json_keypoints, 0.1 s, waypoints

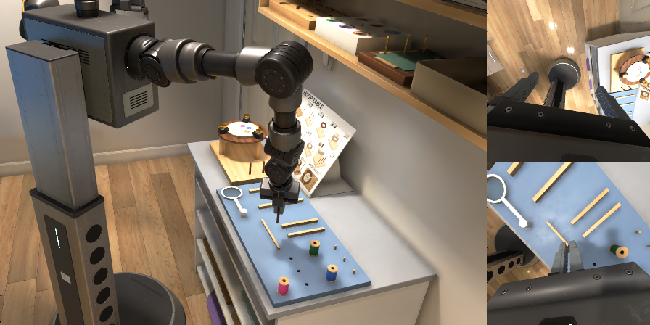R 202 -580 128, 32 12 -94, 37 -93 0, 6. L 420 222 499, 0 0 -100, 42 -91 0, 110. Base. Camera -809 -1058 930, 74 45 -50, 54 -84 5
{"right": {"points": [163.7, -594.9, 241.3, 197.2, -568.2, 128.4, 206.8, -592.7, 128.5]}, "left": {"points": [420.0, 221.5, 618.6, 447.6, 162.6, 498.7, 392.6, 280.4, 498.6]}, "base": [0.0, 0.0, 0.000]}

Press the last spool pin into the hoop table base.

{"right": {"points": [183.4, -569.3, 240.3, 217.6, -545.7, 127.2, 225.1, -564.7, 127.4]}, "left": {"points": [419.9, 221.6, 618.6, 447.4, 162.6, 498.7, 392.5, 280.4, 498.6]}, "base": [0.3, -0.2, -0.001]}
